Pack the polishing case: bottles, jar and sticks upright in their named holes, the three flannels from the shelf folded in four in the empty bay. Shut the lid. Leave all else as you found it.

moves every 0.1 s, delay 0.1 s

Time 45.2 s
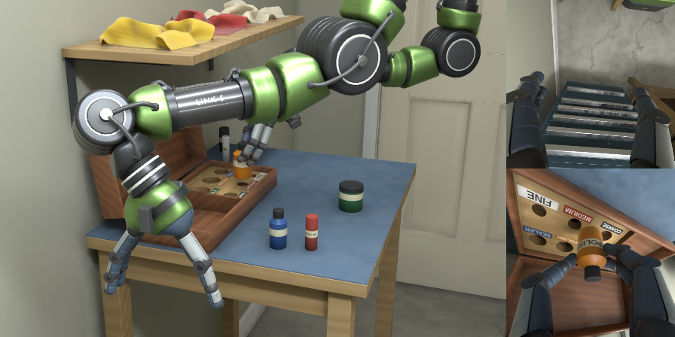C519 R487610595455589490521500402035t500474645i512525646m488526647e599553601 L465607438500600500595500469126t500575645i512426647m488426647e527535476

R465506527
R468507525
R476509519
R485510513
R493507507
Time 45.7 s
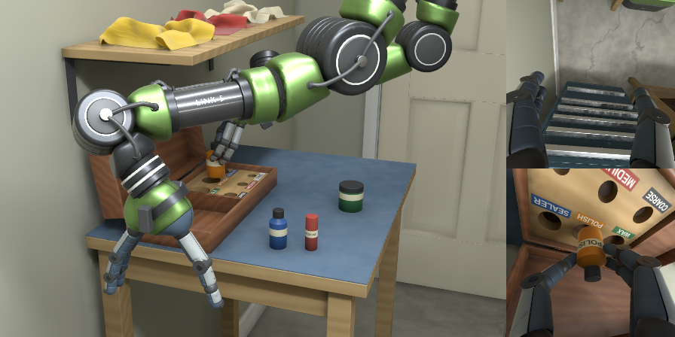C519 R472614606455589490521500402035t500474645i512525646m488526647e586550601 L465607438500600500595500469126t500575645i512426647m488426647e527535476

hold
hold
hold
hold
hold
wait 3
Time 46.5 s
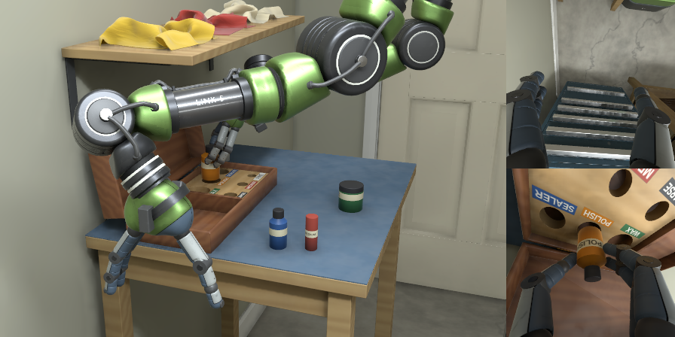C519 R471616607455589490521500402035t500474645i512525646m488526647e585549601 L465607438500600500595500469126t500575645i512426647m488426647e527535476

hold
R502500502
R503501502
R503503502
R502504501
R501504501
R501504501
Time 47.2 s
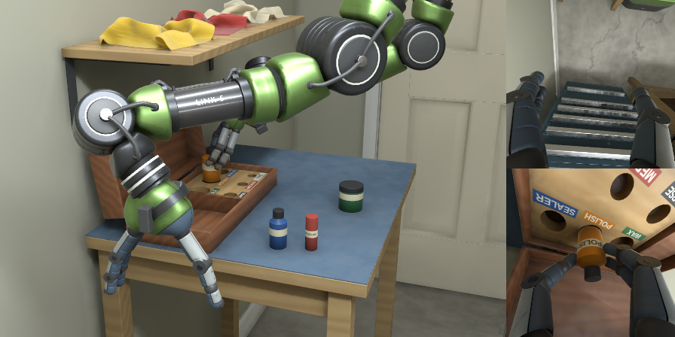C519 R471617607455589490521500402035t500474645i512525646m488526647e585550601 L465607438500600500595500469126t500575645i512426647m488426647e527535476

R501504501
R501505501
R501505500
R501504500
R502504500
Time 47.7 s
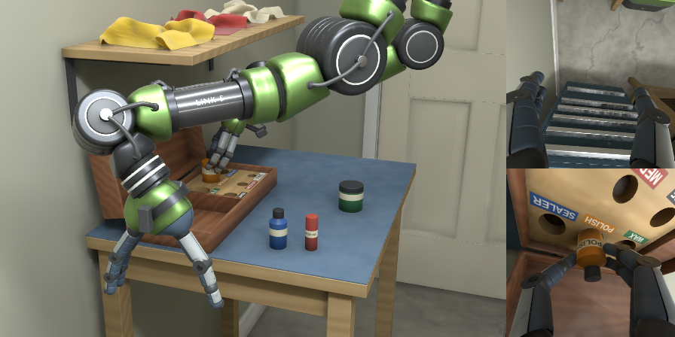C519 R471620607455589490521500402035t500474645i512525646m488526647e584549601 L465607438500600500595500469126t500575645i512426647m488426647e527535476

R502504501
R501505501
R501505501
R501504501
R501504500
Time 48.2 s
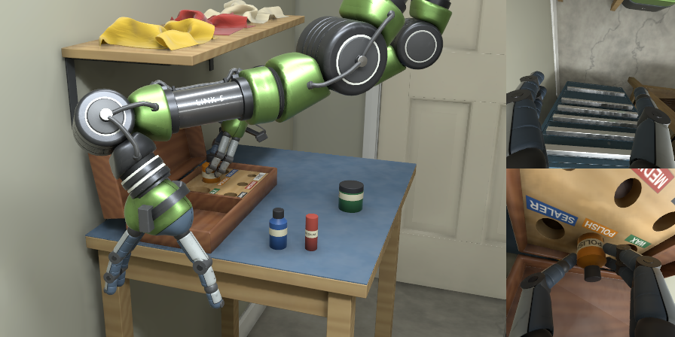C519 R471622607455589490521500402035t500474645i512525646m488526647e584549601 L465607438500600500595500469126t500575645i512426647m488426647e527535476

R501503500
R501503500
R502503501
R502502501
hold
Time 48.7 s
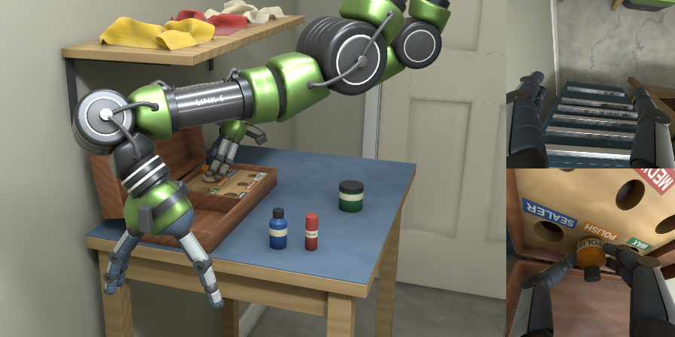C519 R471623607454588490521500402035t500474645i512525646m488526647e583549601 L465607438500600500595500469126t500575645i512426647m488426647e527535476

R501499501
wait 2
R502499500
R502499500
hold
Rt500508498i500493498m500492498
